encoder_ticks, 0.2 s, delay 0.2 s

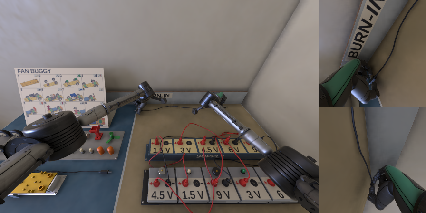R joints 58 25 -44 63 -15 -77 15, 678 -381 28, -8 -80 -59, 100 -10 0, 2, tips 18 34 107, 19 56 108, 6 45 63, -10 43 56, -22 42 51. L joints 80 11 -78 53 33 -77 39, 676 129 1, -13 41 -90, -99 -3 13, 13, tips 18 -27 106, 17 -66 108, 6 -44 74, -10 -40 66, -21 -39 60. Torso joints 214. Base. Head 0 31. Camera 161 0 473, 76 0 -64, 0 -100 0
2704,2332,1546,2767,1883,1170,2214,2,18,34,107,19,56,108,6,45,63,-10,43,56,-22,42,51,2954,2176,1162,2650,2426,1168,2487,13,18,-27,106,17,-66,108,6,-44,74,-10,-40,66,-21,-39,60,214,0,0,2048,2049,2400

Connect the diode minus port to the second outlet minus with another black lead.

2704,2332,1546,2767,1883,1170,2214,0,19,45,100,20,46,102,6,45,63,-11,43,56,-21,41,52,2954,2177,1162,2650,2427,1168,2486,3,18,-32,106,19,-58,108,6,-44,74,-10,-40,66,-21,-39,59,214,0,0,2048,2049,2400
